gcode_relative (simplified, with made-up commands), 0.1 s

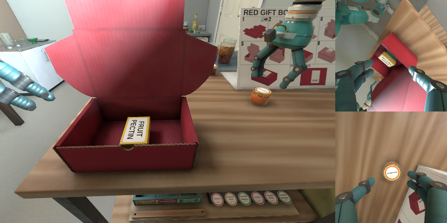R 567 -351 92, 0 0 -100, 96 26 0, 71, tips 0 -44 145, 12 43 147, -12 43 147. L 407 197 144, -3 -64 -77, 78 47 -42, 76, tips 0 47 146, 12 -46 146, -12 -47 146. Base. Head -4 37. Camera 195 -6 258, 80 -6 -60, -7 -100 0

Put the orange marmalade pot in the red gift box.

T1 G91 G1 X1.0 Y0.3 Z-10.6 A0.0 B0.0 C0.0 S68.4
T1 M100 (thumb) 0.0 2.6 0.0
T1 M100 (index) 0.0 -1.7 0.0
T1 M100 (middle) 0.0 -2.1 0.0
T2 G91 G1 X0.0 Y0.0 Z0.0 A0.0 B0.0 C0.0 S76.2
